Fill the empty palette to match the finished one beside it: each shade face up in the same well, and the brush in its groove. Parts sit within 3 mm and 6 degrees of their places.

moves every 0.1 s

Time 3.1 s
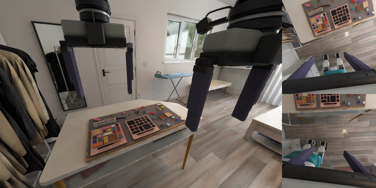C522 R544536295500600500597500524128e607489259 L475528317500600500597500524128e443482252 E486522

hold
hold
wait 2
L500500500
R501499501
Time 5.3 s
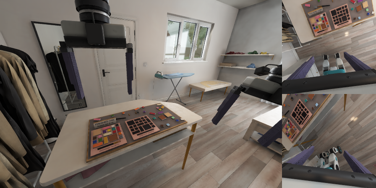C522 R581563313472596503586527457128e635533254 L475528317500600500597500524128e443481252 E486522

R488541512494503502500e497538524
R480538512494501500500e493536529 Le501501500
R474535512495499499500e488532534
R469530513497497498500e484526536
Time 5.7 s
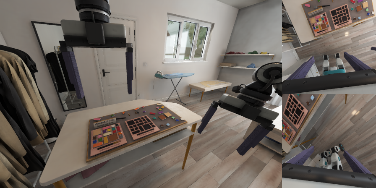C522 R573579318470595495585525454128e632548267 L475528317500600500597500524128e443481252 E486522

R467528512498496496500e480520537
R466522511499495494500e479514535
R467517509501494493500e478507533
R469514508502494493500e478502530
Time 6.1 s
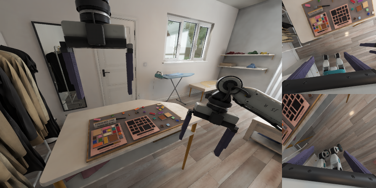C522 R559590323479597491590516460128e622556282 L475528317500600500597500524128e443481252 E486522

R472511508503495493500e478500527
R475507508504495493500e479497524
R479505506504495493500e480495521
R482504505504496493500e482494518
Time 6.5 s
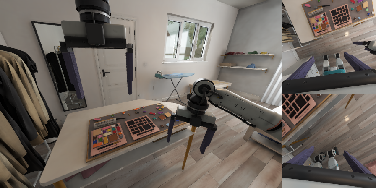C522 R547593326491599494594507468128e613555294 L475528317500600500597500524128e443481252 E486522

R486502505504497494500e485494514
R489501504504497495500e488494511
R492501503503498497500e492495507
R495500502502499498500
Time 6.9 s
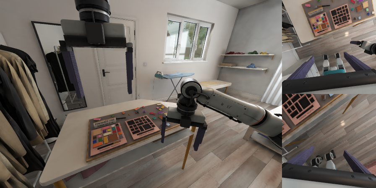C522 R542594328499600499596500472128e607552299 L475528317500600500597500524128e443481252 E486522

hold
hold
hold
B501500498
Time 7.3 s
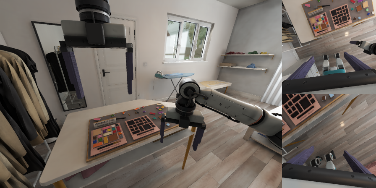C522 R542594328500600500596500472128e606552299 L475528317500600500597500524128e443481252 E486522

B505500491
B511500483
R500501501 B516500474
R500501501 B521499466
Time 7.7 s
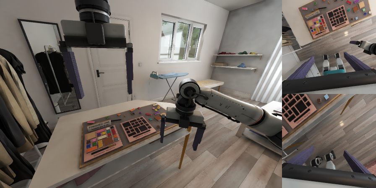C522 R542594328500600500596500472128e606552300 L475528317500600500597500524128e443481250 E486522

R501500500 L501500501 B526499457
B530499450
L501501501 B534498444
B538498438
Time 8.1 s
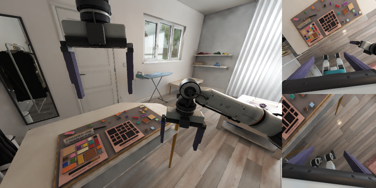C522 R542594328500600500596500472128e605552300 L475528317500600500597500524128e443482249 E486522

R501501500 B541497433
B543497428
B545497424
L501500500 B547497422
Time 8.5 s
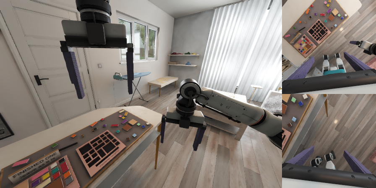C522 R542594328500600500596500472128e605552300 L475528317500600500597500524128e443482248 E486522

B548496420
B549496419
R501500500 B549496419
B548497420
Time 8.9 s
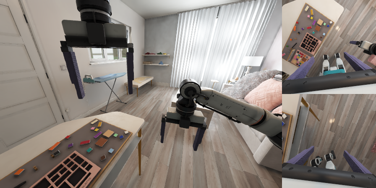C522 R542594328500600500596500472128e605552300 L475528317500600500597500524128e443482248 E486522

B547497422
B545497425
B543497429
B540497433
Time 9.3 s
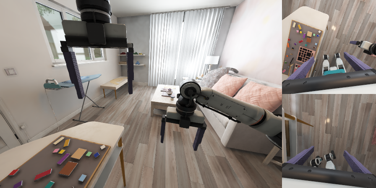C522 R542594328500600500596500472128e605552299 L475528317500600500597500524128e443482248 E486522

B537498438
B533498445
B529499452
B525499459
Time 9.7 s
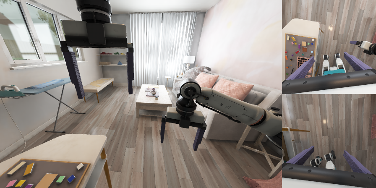C522 R542594328500600500596500472128e606552299 L475528317500600500597500524128e443482250 E486522

R499500500 B520499466
B515500475
L499499499 B510500484
R499499499 B505500492
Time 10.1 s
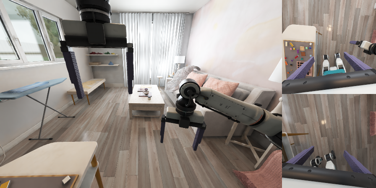C522 R542594328500600500596500472128e607552299 L475528317500600500597500524128e443482251 E486522

B501500501
B501500509
B503500517
B505500525
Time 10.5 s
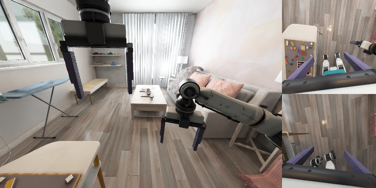C522 R542594328500600500596500472128e607552298 L475528317500600500597500524128e444481252 E486522

R499500501 L499501501 B506500533
R499500501500499500500 B507500540
L499500499 B509501547
L499500500 B510501554
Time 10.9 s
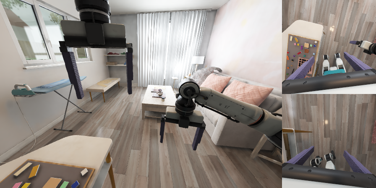C522 R542594329500600500596500473128e608552297 L474528317500600500597500524128e444481253 E486522

R499500500 B511501560
L499500500 B511500565
B512500569
B513501573
